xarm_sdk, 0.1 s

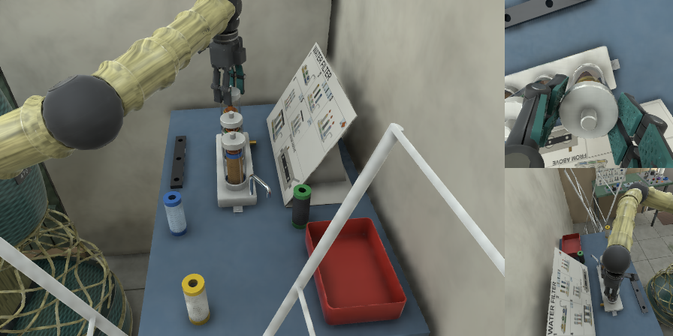R 702 251 201, 0 1 -100, 39 92 1, 56. Camera 870 -714 721, -9 77 -63, 100 9 -3
arm.set_servo_cartesian([701.5, 250.6, 200.6, 179.7, -0.2, 156.9])
arm.set_gripper_position(428)

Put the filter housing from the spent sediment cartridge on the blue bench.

arm.set_servo_cartesian([700.8, 250.8, 233.4, 179.7, -0.2, 133.9])
arm.set_gripper_position(323)
